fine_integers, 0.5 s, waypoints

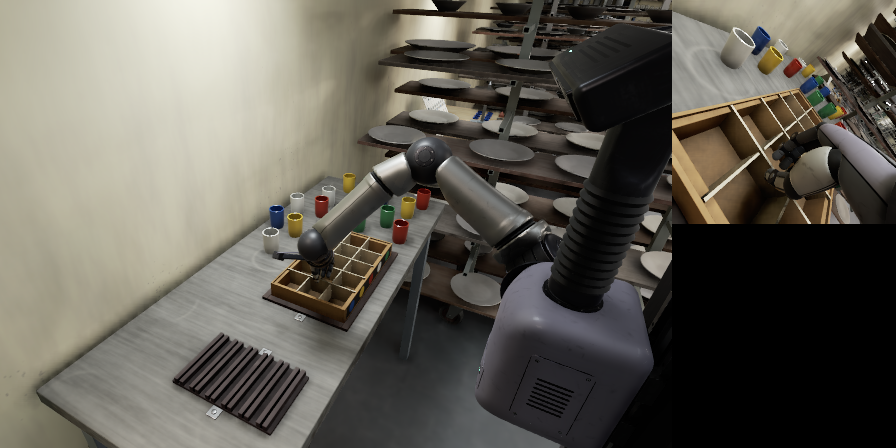R 547 -224 59, 6 -6 -100, 22 -97 7, 11, tips 13 28 104, 18 53 105, 4 50 103, -10 51 102. Base. Camera 150 493 696, 38 -77 -50, -89 -46 4
54681,-22400,5917,30601,3401,754,1080,1347,2821,10366,1838,5275,10508,375,5046,10296,-1025,5117,10156,0,0,0

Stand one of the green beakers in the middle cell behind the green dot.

54634,-22391,11635,30596,3391,742,1696,1248,2428,10466,1788,5399,10509,373,5420,10549,-1022,5408,10206,-9,-22,-1
